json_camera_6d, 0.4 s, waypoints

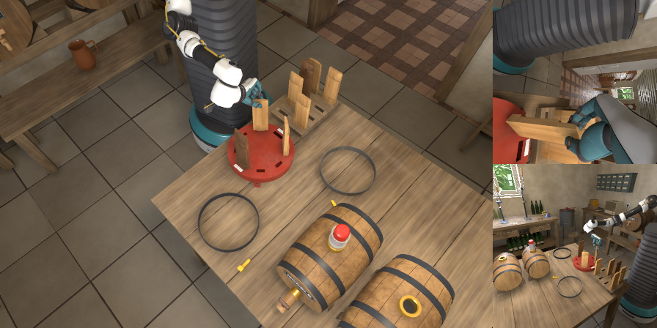R 46 -224 1255, 65 39 65, -2 -85 52, 8, tips 15 34 124, 24 57 126, 6 57 125, -10 43 56, -22 42 51. Base. Camera 1909, -5 -52 -85
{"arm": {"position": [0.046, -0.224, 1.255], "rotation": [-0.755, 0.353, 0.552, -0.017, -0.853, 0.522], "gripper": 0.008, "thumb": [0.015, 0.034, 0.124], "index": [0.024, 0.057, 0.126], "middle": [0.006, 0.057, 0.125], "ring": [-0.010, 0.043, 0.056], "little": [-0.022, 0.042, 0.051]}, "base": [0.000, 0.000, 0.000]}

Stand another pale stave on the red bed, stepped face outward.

{"arm": {"position": [0.047, -0.213, 1.260], "rotation": [-0.754, 0.335, 0.565, -0.018, -0.870, 0.492], "gripper": 0.000, "thumb": [0.017, 0.051, 0.118], "index": [0.022, 0.046, 0.122], "middle": [0.005, 0.050, 0.123], "ring": [-0.010, 0.043, 0.056], "little": [-0.021, 0.042, 0.051]}, "base": [0.000, 0.000, 0.000]}
